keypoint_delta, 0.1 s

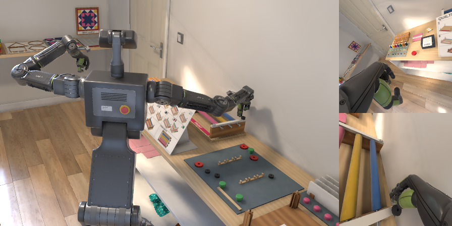R 501 932 1926, 0 100 -1, 20 1 98, 0, tips 15 44 124, 24 51 126, 6 53 125, -10 41 60, -21 40 54. L -465 689 1898, 1 100 0, -31 0 -95, 16, tips 17 -26 107, 17 -69 108, 6 -44 74, -10 -40 66, -22 -39 60. Base. Camera 1857, 3 44 90, 100 -6 0

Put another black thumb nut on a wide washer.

R500495500500500500500500500t501504499i499497499m500498500r500501500l500500500 L500500500499500496502500504t500500500i500500500m500500500r500501500l501500500 B500500500
